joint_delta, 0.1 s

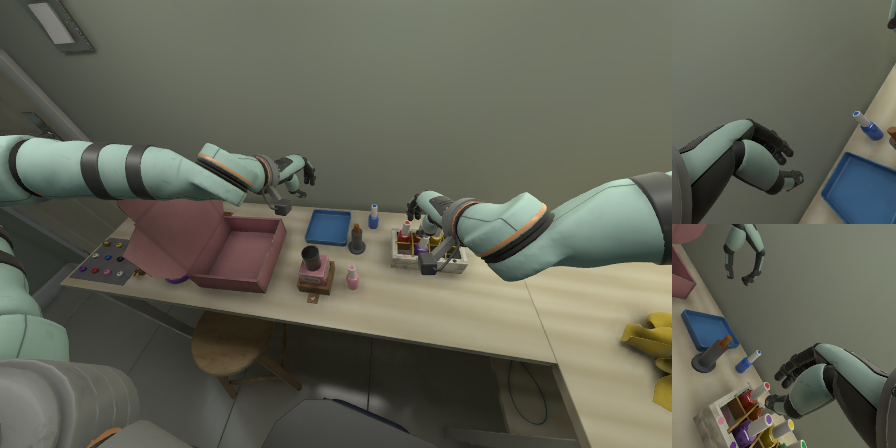R joints 129 51 -113 126 48 -56 122, 506 -1 137, 27 14 -95, 82 48 30, 21, tips 13 23 105, 18 56 106, 3 56 105. L joints 103 94 -91 135 53 -58 98, 531 240 160, 34 -6 -94, -93 14 -34, 20, tips 13 -23 105, 18 -56 106, 3 -55 105. Torso joints 162. Base. Head 19 36. Camera 196 30 472, 60 27 -75, 32 -94 -8

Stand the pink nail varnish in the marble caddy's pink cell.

R505427525524515422583501t500501500i500499500m500500500 L502502501501502500499500t500501499i500500500m500500500 B500500500 E500499
